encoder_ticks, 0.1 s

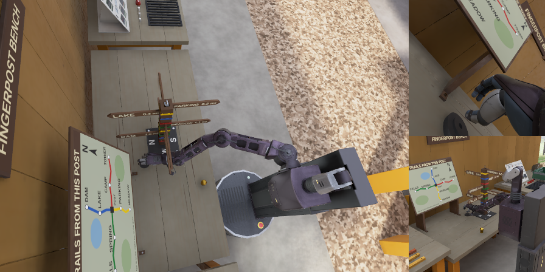R joints 77 33 -121 53 -24 -34 133, 734 -294 56, 64 -19 -74, 76 0 65, 27, tips 13 20 105, 20 58 105, 5 59 106, -9 34 56, -18 33 50. Torso joints 541. Base. Camera 710 31 1303, -25 -32 -91, -96 19 20
2927,2424,670,2647,1773,1659,3556,27,13,20,105,20,58,105,5,59,106,-9,34,56,-18,33,50,541,0,0,2048

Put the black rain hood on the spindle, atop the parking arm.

2918,2419,678,2615,1752,1679,3574,27,13,19,105,20,59,105,5,59,106,-9,34,56,-18,33,50,541,0,0,2048
